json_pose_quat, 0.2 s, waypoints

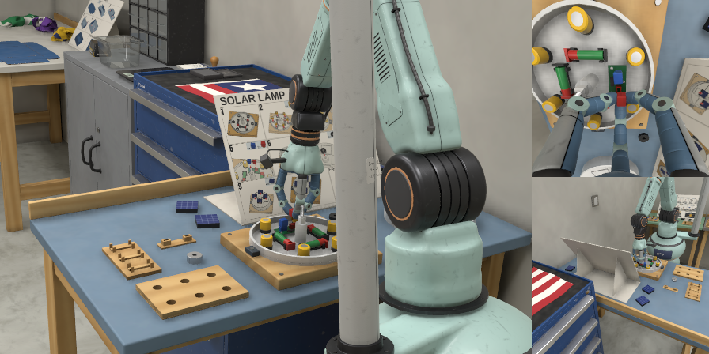R 387 -104 74, 1 7 -100, 81 -59 -4, 7, tips 0 -12 145, 12 9 146, -7 4 145. Base. Camera -664 842 655, 73 -60 -34, -62 -78 4
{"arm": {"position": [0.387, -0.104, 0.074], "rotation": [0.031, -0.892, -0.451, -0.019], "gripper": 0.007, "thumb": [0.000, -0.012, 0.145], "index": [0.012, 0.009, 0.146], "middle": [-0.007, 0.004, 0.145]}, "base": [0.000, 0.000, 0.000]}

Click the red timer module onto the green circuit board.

{"arm": {"position": [0.383, -0.103, 0.061], "rotation": [0.018, -0.890, -0.455, -0.028], "gripper": 0.000, "thumb": [0.001, -0.002, 0.140], "index": [-0.003, -0.001, 0.137], "middle": [0.006, -0.004, 0.136]}}
